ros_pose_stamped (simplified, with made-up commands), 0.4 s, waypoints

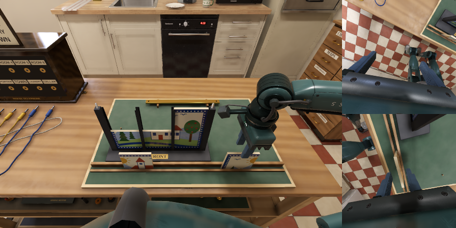R 339 -279 919, 0 0 -100, 98 -19 0, 35. L 316 373 1135, 0 0 -100, 0 -100 0, 110. Base. Head -11 45. Camera 109 -15 1338, 69 -13 -71, -19 -98 0
right_pose: {position: {x: 0.3386, y: -0.2786, z: 0.9193}, orientation: {x: 0.771, y: 0.637, z: -0.003, w: 0.000}}
right_gripper: {position: 0.0355}
left_pose: {position: {x: 0.3156, y: 0.3726, z: 1.1346}, orientation: {x: -1.000, y: -0.001, z: -0.001, w: 0.000}}
left_gripper: {position: 0.1100}
base: {forward: 0.0000, left: 0.0000, turn_left: 0.000}
head: {pan: -0.192, tilt: 0.786}

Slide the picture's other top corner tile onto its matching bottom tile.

right_pose: {position: {x: 0.3381, y: -0.2787, z: 0.8843}, orientation: {x: 0.771, y: 0.637, z: -0.003, w: 0.000}}
left_pose: {position: {x: 0.3154, y: 0.3725, z: 1.1346}, orientation: {x: -1.000, y: -0.001, z: -0.001, w: 0.000}}
base: {forward: -0.0001, left: -0.0001, turn_left: 0.000}
head: {pan: -0.190, tilt: 0.786}
